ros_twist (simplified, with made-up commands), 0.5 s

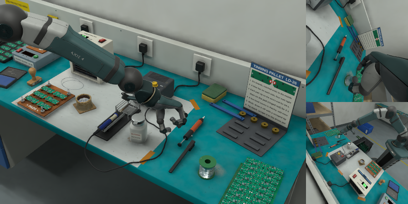R 737 -270 121, 8 -44 -89, 99 17 1, 13, tips 17 27 106, 18 66 107, 7 43 75. Base. Camera 315 -1087 917, 31 74 -60, 92 -39 0

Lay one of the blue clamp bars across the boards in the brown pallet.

twist: {linear: {x: 0.001, y: 0.002, z: -0.001}, angular: {x: 0.00, y: 0.00, z: 0.00}}
gripper: {position: 0.013}
thumb: {thumb_x: 0.000, thumb_y: 0.000, thumb_z: 0.000}
index: {index_x: 0.000, index_y: 0.000, index_z: 0.000}
middle: {middle_x: 0.000, middle_y: 0.000, middle_z: 0.000}
cmd_vel: {linear: {x: 0.276, y: 0.011}, angular: {z: 0.165}}
